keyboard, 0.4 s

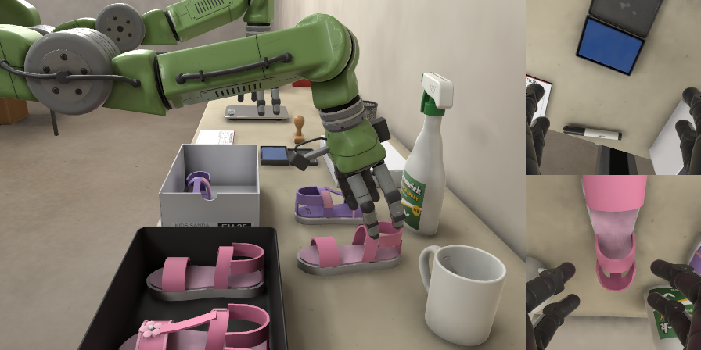R 170 294 586, 37 93 5, -13 0 99, 71, tips 18 -43 146, 18 43 146, -18 43 146, -18 -43 146. L -10 233 1039, 0 100 0, 36 0 -93, 126, tips 18 74 147, 18 -74 147, -18 -74 147, -18 74 147. Camera 384, 0 38 93, 100 -1 0

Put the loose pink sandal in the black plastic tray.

R> d2 f35 w4
